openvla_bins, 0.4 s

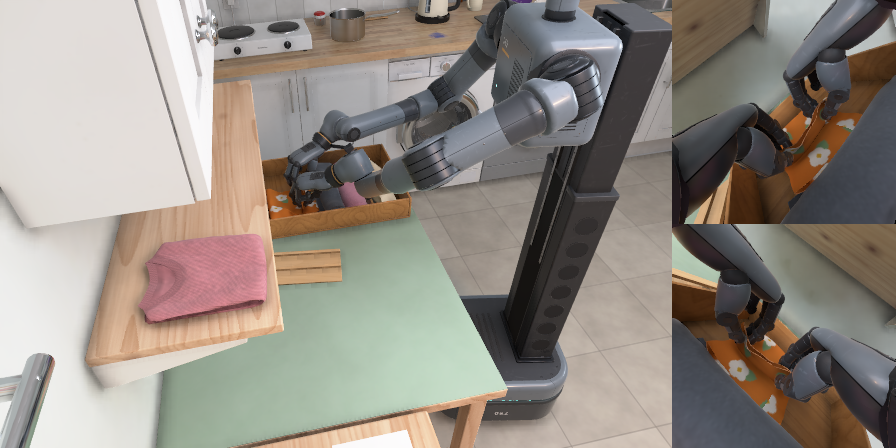R -114 -120 1447, -21 85 48, -83 10 -55, 0, tips 18 42 121, 24 58 124, 6 58 123, -14 43 57. L -94 -65 1379, -26 69 67, 95 29 7, 0, tips 17 -41 122, 24 -57 124, 6 -56 123, -14 -43 56. Base. Camera 1699, -5 -77 -64

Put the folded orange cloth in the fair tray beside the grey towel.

133 130 131 130 127 127 1 128 128 128 128 128 128 128 128 128 128 128 128 132 131 131 128 129 127 0 128 128 128 128 128 128 128 128 128 128 128 128 128 128 128
